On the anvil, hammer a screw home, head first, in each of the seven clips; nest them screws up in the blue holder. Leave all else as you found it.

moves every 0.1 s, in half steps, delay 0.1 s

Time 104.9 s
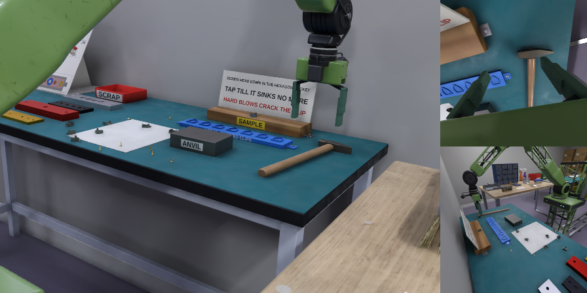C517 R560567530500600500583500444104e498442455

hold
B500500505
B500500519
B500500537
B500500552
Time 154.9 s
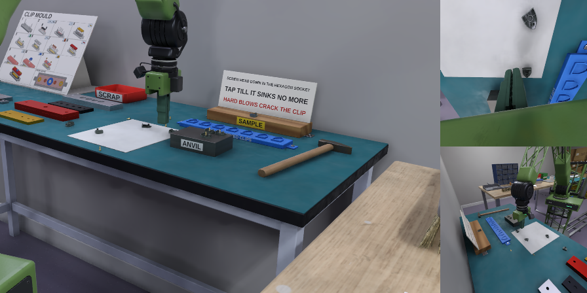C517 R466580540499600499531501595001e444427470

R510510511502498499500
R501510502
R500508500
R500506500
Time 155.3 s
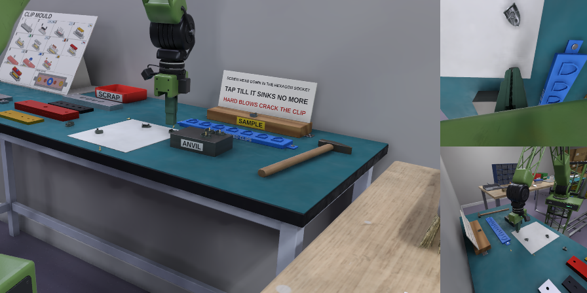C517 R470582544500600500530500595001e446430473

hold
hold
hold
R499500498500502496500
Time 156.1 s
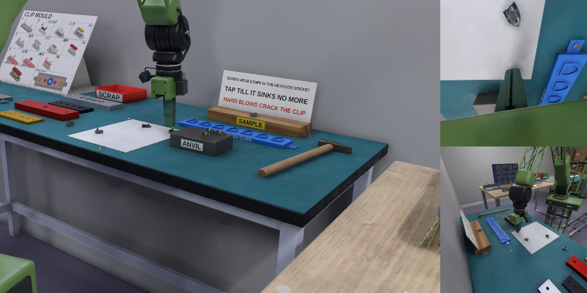C517 R470583543504600502531497595001e445430473

R500504500
hold
hold
hold
R500500500503500501500
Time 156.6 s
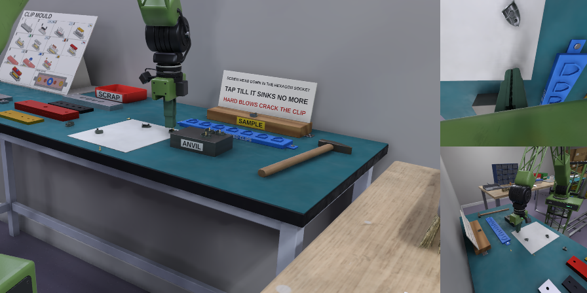C517 R470583543504600501532497595001e445430473

R500500500506500504500
hold
hold
hold
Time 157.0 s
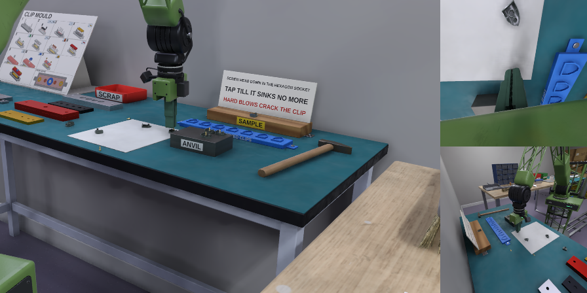C517 R470583543502600504532495595001e446430472

hold
hold
R500504500
R500508500
hold
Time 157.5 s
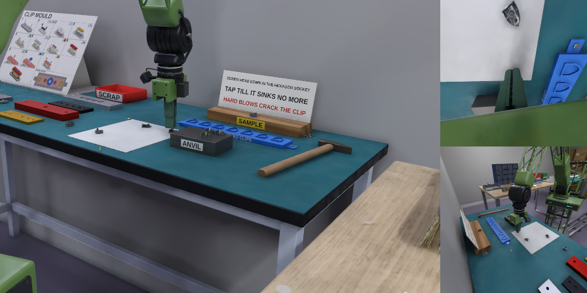C517 R470584543502600504532496595001e446430472

hold
hold
R500500500500500500510
hold
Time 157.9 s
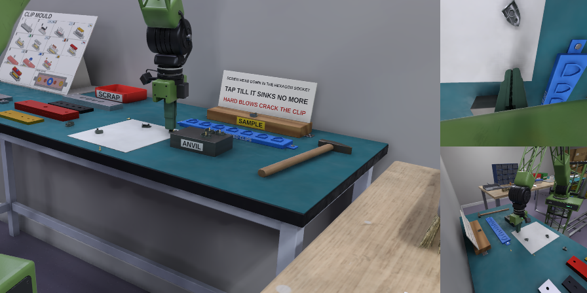C517 R470584543502600504532496595003e446430473

hold
hold
hold
R500500500500500500492
hold
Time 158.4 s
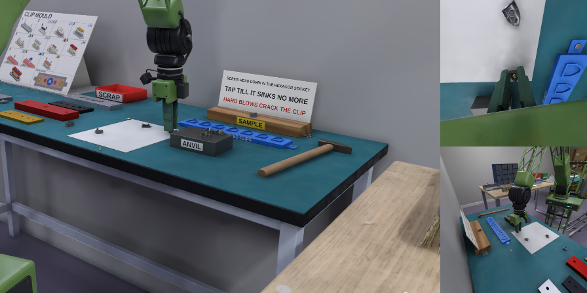C517 R470584543502600504532496595015e446430473

hold
hold
R500496500500500500521
R500492500
R503494497494508502500
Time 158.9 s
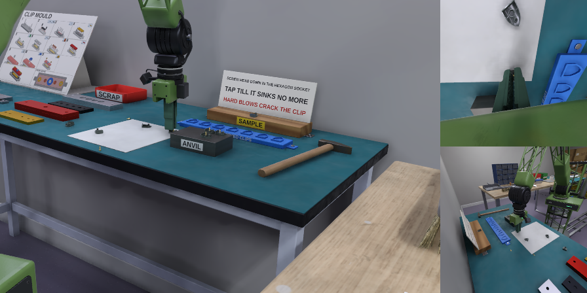C517 R470584543502600504532496595006e446430473

R507500495491516505500
R508506497495518504500
R508506499498518501500
R504508500500512500500
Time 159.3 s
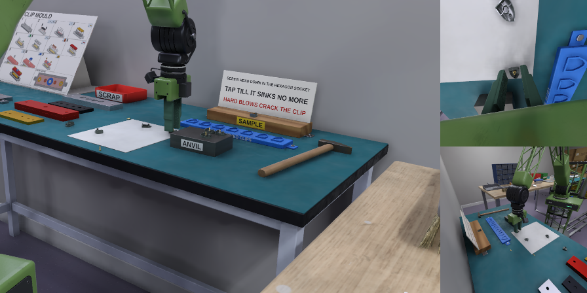C517 R471584543500600500540500592027e447431473

R502510499500504500490
R500508500
hold
hold
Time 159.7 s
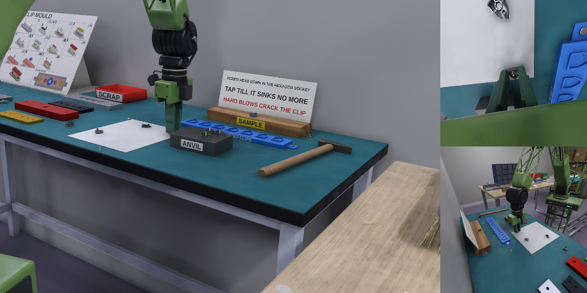C517 R472585543500600500545500589019e448432474

hold
R501484497
R503464490
R514450469500502500500
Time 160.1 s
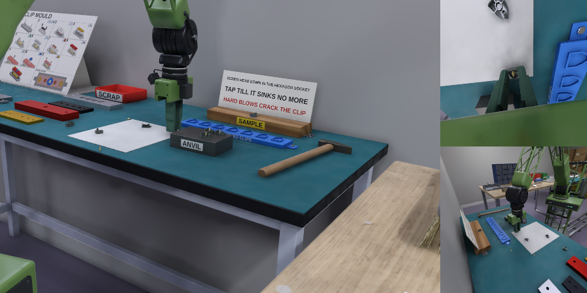C517 R472583542500600500545500589019e448432473

R528452449500504500500
R539460432500506500500
R542472423500506500500
R542484418500506500500
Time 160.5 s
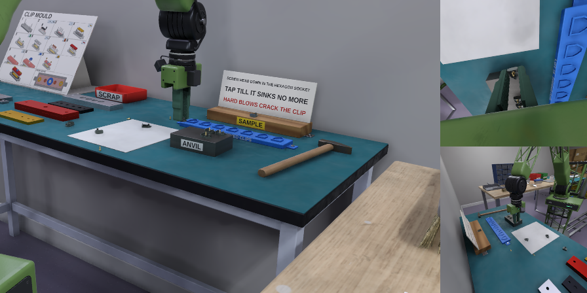C517 R478574530500600500548500588019e450423463

R541494421
R535506434498504501500
R527518452498504501500
R514524474
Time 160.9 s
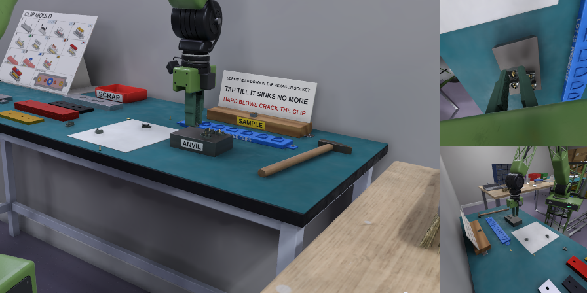C517 R486573515500600500551500586019e455417454

R505524490500500500508
hold
R500504500
hold
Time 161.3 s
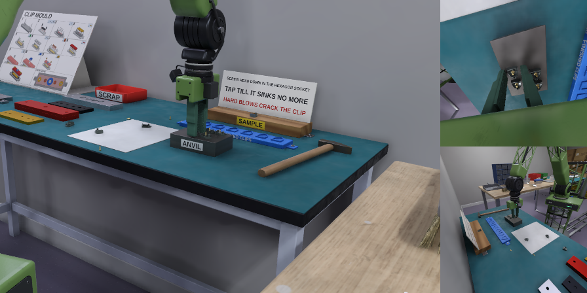C517 R488577512500600500551500586027e458418454

hold
hold
R497486499
R489472500
R462474495500498500500
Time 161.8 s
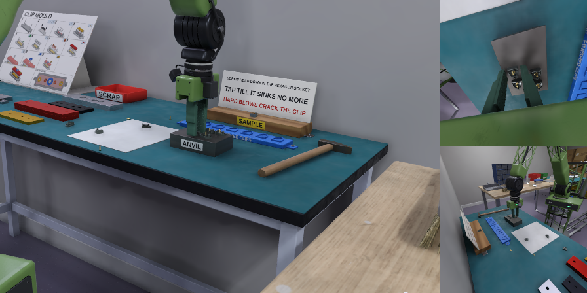C517 R487576512500600500551500586027e458418454

R435488490499496498487
R412498486499494498500
R402504483500494500500
R398508482501494502500
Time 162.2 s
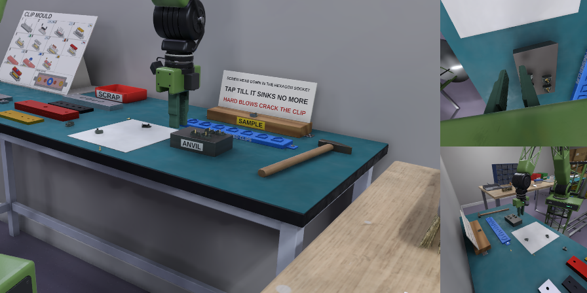C517 R474573510501600500549500587016e449413452

R398510482499492503500
R398516484498492501500
R400520483500494500500
R405524484500494500500
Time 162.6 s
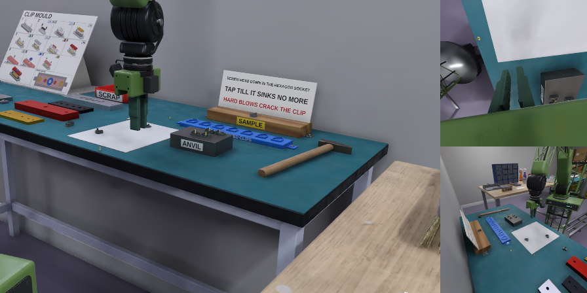C517 R452575507500600500544500590014e436411453

R413526485501494502500
R437530491501496502500
R464528494500496500500
R484518497
